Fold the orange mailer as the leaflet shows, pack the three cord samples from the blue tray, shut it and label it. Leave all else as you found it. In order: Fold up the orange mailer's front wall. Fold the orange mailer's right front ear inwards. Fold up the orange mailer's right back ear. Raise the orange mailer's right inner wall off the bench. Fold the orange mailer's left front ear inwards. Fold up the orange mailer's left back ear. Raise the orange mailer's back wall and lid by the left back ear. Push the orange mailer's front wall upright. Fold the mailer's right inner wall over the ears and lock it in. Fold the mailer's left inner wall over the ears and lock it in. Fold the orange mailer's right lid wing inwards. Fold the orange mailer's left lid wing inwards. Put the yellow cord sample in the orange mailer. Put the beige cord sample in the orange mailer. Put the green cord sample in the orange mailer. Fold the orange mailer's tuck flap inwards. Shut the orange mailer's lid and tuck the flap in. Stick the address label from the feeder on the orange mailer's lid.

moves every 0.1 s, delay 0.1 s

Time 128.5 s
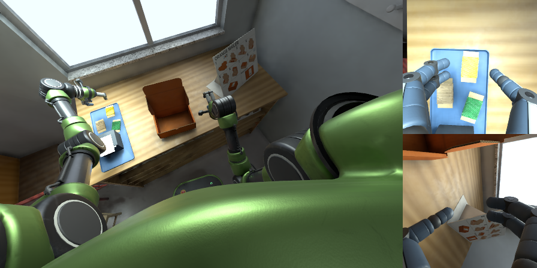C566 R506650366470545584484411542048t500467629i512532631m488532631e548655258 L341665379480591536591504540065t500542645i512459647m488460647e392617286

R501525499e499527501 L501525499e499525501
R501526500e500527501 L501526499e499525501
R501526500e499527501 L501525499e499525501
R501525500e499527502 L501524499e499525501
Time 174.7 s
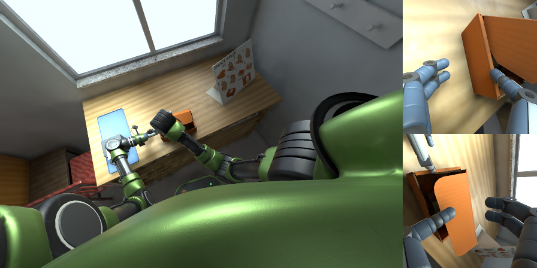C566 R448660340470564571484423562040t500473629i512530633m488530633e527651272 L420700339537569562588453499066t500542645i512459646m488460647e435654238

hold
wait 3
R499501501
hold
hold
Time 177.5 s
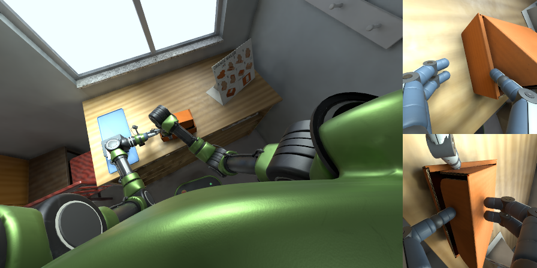C566 R446687344482583552473445579041t500470629i512528631m488528631e520648280 L420700340537569562588453500066t500542646i512459646m488460647e435654238

R501521495
R502516494t500501501
R503510492
R505506488
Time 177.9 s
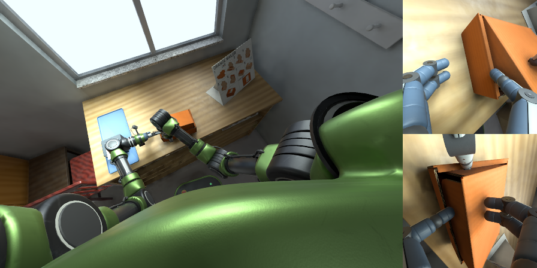C566 R446692343482584552473445579043t500469630i512529631m488529631e521648279 L420700340537569562588453499066t500542646i512459646m488460647e435654238

R506506485498500500500t500503499m500498499
R506511484497500499500i500498499
R506515485497500499500t500500499
R504517489497500499500i500498499m500498499
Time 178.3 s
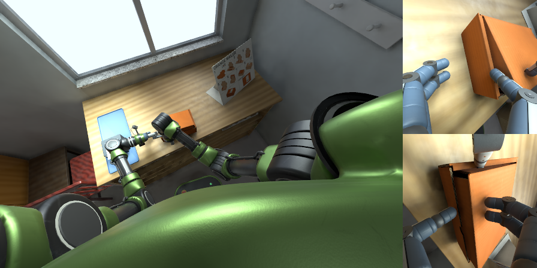C566 R448695337483585550473447580040t500472630i512529631m488529631e524650276 L420700339537569562588453499066t500542646i512459646m488460647e435654238

R502515493497500499500i500498499m500498499
R501514496
R501513497
Ri500498500m500498500
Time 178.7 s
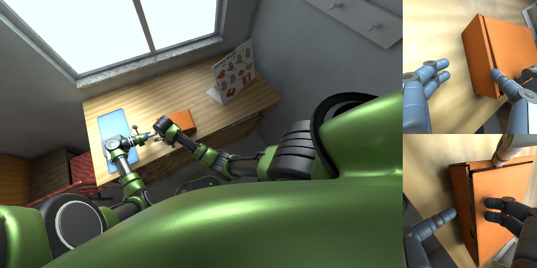C566 R449700335484586548472449582040t500471629i512528630m488528630e524650276 L420700339537569562588453499066t500542646i512459646m488460647e435654238

R501505499
hold
hold
hold
R501487500501500501500t500504500i500495500m500496500 L502497499t500494500i500504500m500504500
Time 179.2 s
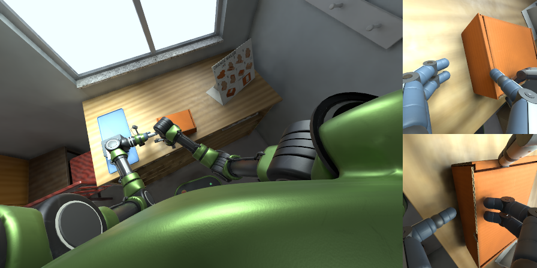C566 R449701335484586548472449582039t500471629i512528630m488527630e525650275 L420700340537569562588453499066t500542646i512459646m488460647e435654238

R502474502501503503500t500505500 L501485496499500505500t500498500i500512500m500512500
R509470514498514506500i500495500m500496500 L493477478504504516500t500499500i500512500
R518476526493527509500t500505500i500496500m500496500 L485473457509509527500t500502500i500512500m500512500
R526483536489536511500t500505500i500496500m500496500 L478474440513512536500i500512500m500511500
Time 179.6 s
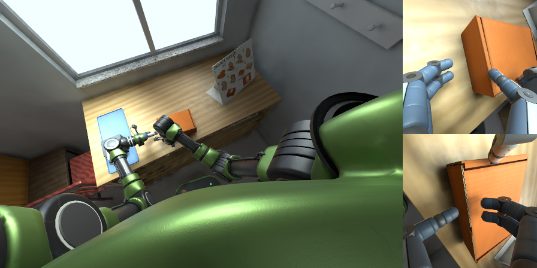C566 R450695335484586549477449583031t500475629i512523630m488524630e526650274 L420696337534571562591458499055t500540646i512467647m488468647e437654234

R529487540487541512500t500505500i500496500m500496500 L476476434514514539500t500496500i500501500m500501500
R530488542487542513500t500502499i500499500m500499500 L475477433514513540500t500490499i500501499m500502499
R529488543487542513500t500506497i500495499m500496499 L474479434514513540500t500493500i500504500m500503500
R530488543487542512500t500501499i500499500m500499500 L473481438514513540500t500488500i500505500
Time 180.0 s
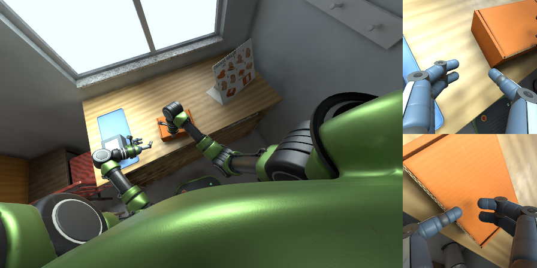C566 R460690350493591541527462589022t500480629i512519630m488520630e527649282 L410687315511570571598505480044t500536645i512474646m488475647e452653219

R530488542486542512500t500504498i500497499m500497499 L471485443514513540500t500488500m500504500
R530488542486542512500t500498502i500501501m500500501 L467492452513515540500t500499500i500501500m500502500
R530489542487542512500 L463498460513516540500t500497499i500505499m500505499
R530489543487542512500 L460502466513516540500t500499500i500500501m500501500
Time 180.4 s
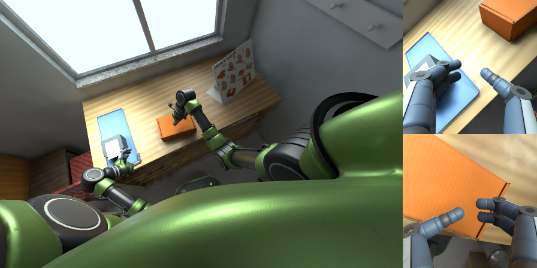C566 R469686364497596528570482569018t500483628i512517630m488518630e529647290 L399683297494557582581551471032t500527645i512478646m488479647e465650217

R529490540488540512500 L458505470513515540500t500494499i500502499m500503499
R521492529491529509500 L455506476514515541500t500492499i500503499m500504499
L453507483514514541500t500501500i500500499m500499500
L449508491514514541500t500499500i500501500m500501500
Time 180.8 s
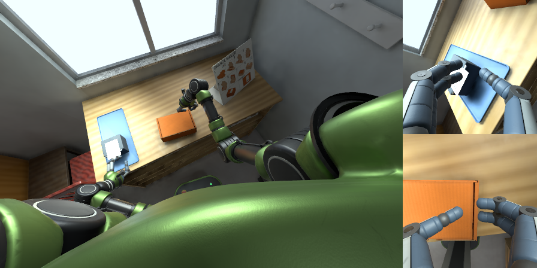C566 R478683376494598517593500536020t500481629i512518631m488518630e532646295 L385683289487538591545585471023t500522644i512481646m488482646e467650222

L449508497513513538500t500501501i500498501m500496501
R500499499 L463506500509509528500i500498501
L479503500
Lm500499500
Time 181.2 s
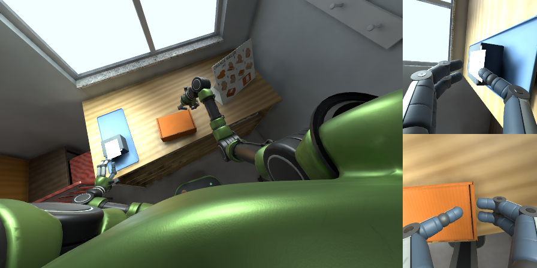C566 R478683376494598517594500534020t500481629i512518631m488518630e532646295 L370685288489520597505598480026t500523645i512480646m488480647e461652226

hold
hold
hold
hold
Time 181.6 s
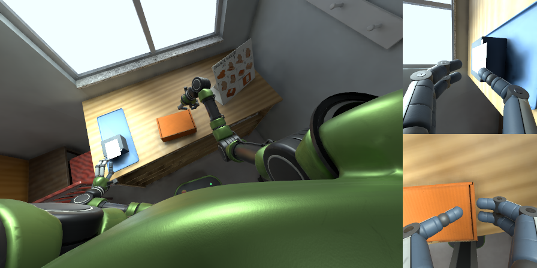C566 R478683376494598517594500534020t500481629i512518631m488518630e532646295 L369685288489520597502598481026t500523645i512479646m488479647e460652226

hold
R500499499500501500500
hold
hold
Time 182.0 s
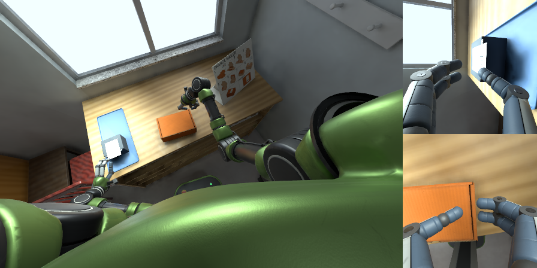C566 R478683376494598517594500533020t500481629i512518631m488518630e532646295 L369685288489520597502598480026t500523645i512479646m488479647e461652226

hold
L500518509509500501500
L499534518517500502500
L498536525516500502500
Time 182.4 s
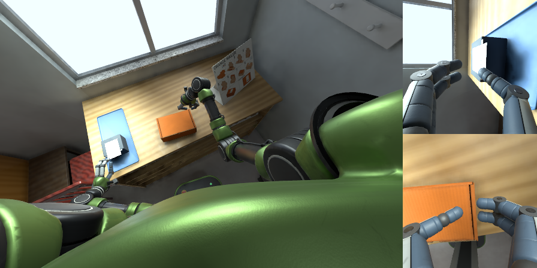C566 R478683376494598517594500533020t500481629i512518631m488518630e532646295 L369688290489515598502599485026t500523645i512479646m488479647e459652226

L497524526
L498511523
L499503519
L499500511
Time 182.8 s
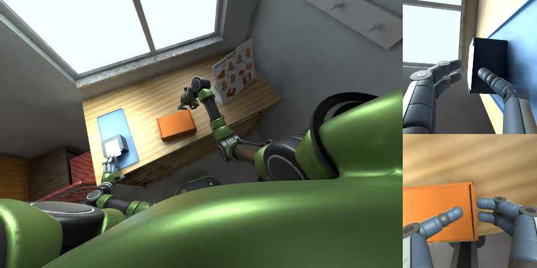C566 R478683376494598517594500533020t500481629i512518631m488518630e532646295 L369696297489504599500600496026t500523645i512479646m488479647e456653225

L500499505
hold
hold
hold
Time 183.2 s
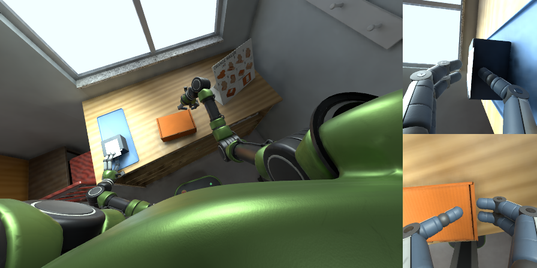C566 R478683376494598517594500533020t500481629i512518631m488518630e532646295 L368696300489504599500600496026t500523645i512479646m488479647e455653225

Lt500495500i500505500m500505500
hold
Lt500495500m500505500
Lt500495500i500505500m500505500
Lt500495500i500505500m500505500
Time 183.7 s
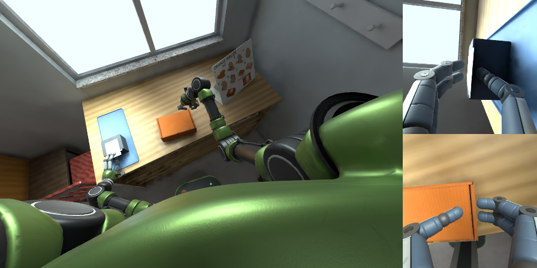C566 R478683376494598517594500533020t500481629i512518631m488518630e532646295 L368696300489504599500600496016t500517645i512484646m488484647e455653225

Lt500495500m500505500
Lt500495500i500505500m500505500
Lt500495500i500505500m500505500
Lt500495500i500505500m500505500
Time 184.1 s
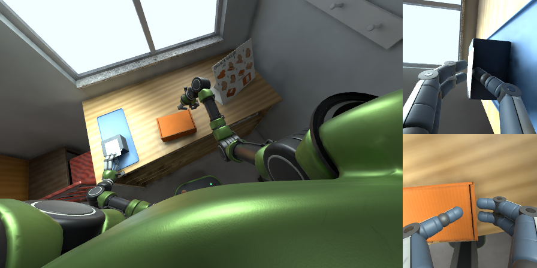C566 R478683376494598517594500533020t500481629i512518631m488518630e532646295 L368696300489504599500600496006t500512645i512489647m488489647e455653225

Lt500495500i500505500m500505500
Lt500497500i500502500m500502500
Lt500496498i500503498m500503498
L501498499t500492496i500506497m500506497
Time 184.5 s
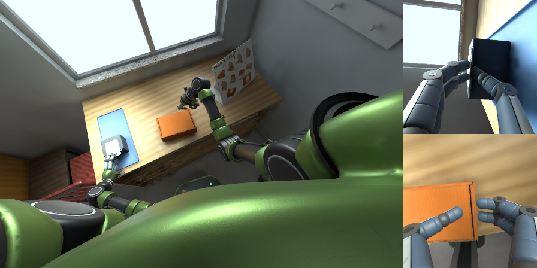C566 R478683376494598517594500533020t500481629i512518631m488518630e532646295 L368696300489504599500600496000t500508646i512492647m488493647e455653225

L501496499t500490494i500508496m500508496
L501488495
L502478488i500508497m500508497
L503465478m500507497
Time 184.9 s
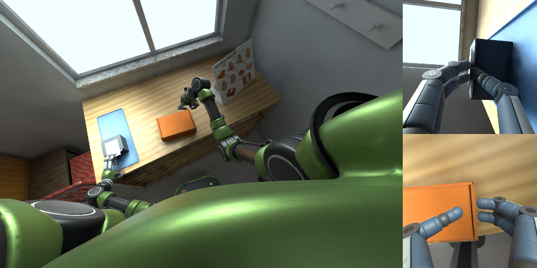C566 R478683376494598517594500533020t500481629i512518631m488518630e532646295 L369694299489505599501600496000t500512646i512496645m488497645e457653224

L504453466t500486494
L504453465t500482493
L505471475t500487495i500504498m500504498
R501500499 Lt500489495i500506497m500506497
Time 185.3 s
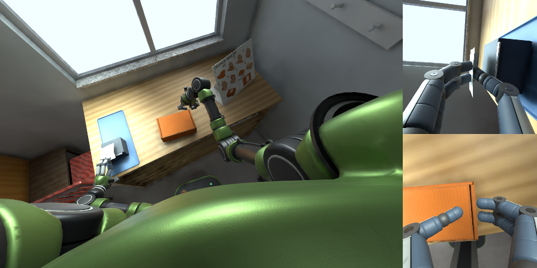C566 R478683376494598517594500533020t500481629i512518631m488518630e532646295 L369680290488504599500600496000t500509646i512496645m488497645e461652227

L501496498m500507497
L500499500
hold
L503498502501502500500
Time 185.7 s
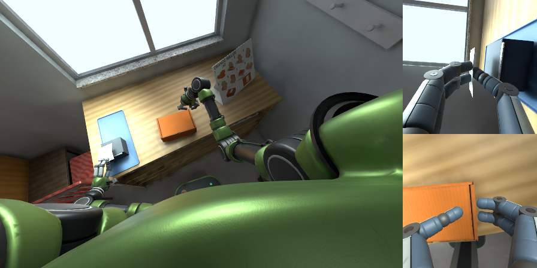C566 R478683376494598517594500533020t500481629i512518631m488518630e532646295 L369680289489504599500600496000t500510646i512497644m488497644e461652226

L514496522500509500500
L527493544498516500500
L538492557497519501500
L545492558497517501500t500490496m500507497
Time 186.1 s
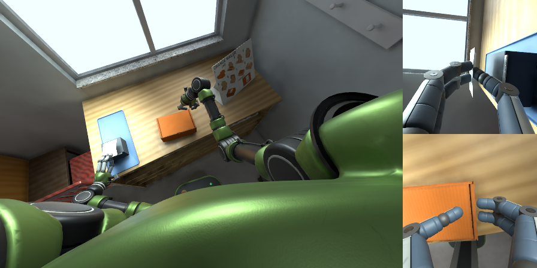C566 R478683376494598517594500533020t500481629i512518631m488518630e532646295 L375678298499505600500600495000t500510646i512497644m488497644e460652225

L550494553497514501500
L553495548497511501500
L555497543497508501500
L556498540497506501500
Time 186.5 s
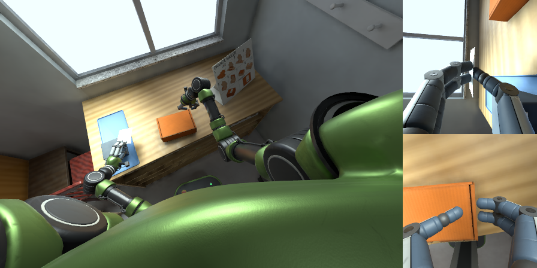C566 R478683376494598517594500533020t500481629i512518631m488518630e532646295 L393677317516509598498600491000t500510646i512497644m488497644e458652218

L557499537497503501500
L558500534497501501500
L559500531497500501500
L560501529497499501500
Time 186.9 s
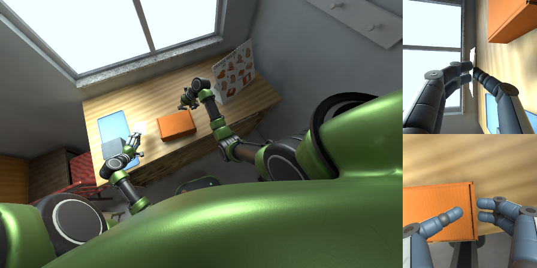C566 R478683376494598517594500533020t500481629i512518631m488518630e532646295 L409677328518513598497599488000t500510646i512497644m488497644e457651212

L560501527497497501500
L561501526497496501500
L562501524497495500500
R497500499 L562502523497495500500
